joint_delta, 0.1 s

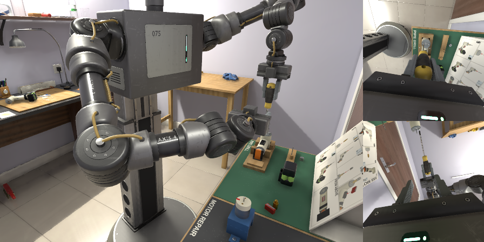R joints 55 24 -71 101 -27 23 55, 442 95 1034, -21 98 -6, -98 -21 0, 54. L joints 125 45 -121 137 -69 13 94, 387 295 1042, 0 1 -100, 99 11 0, 33. Torso joints 763. Base. Camera 744 -547 1291, -65 65 -39, 70 71 1

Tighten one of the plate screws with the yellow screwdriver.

L493503505498496498747490
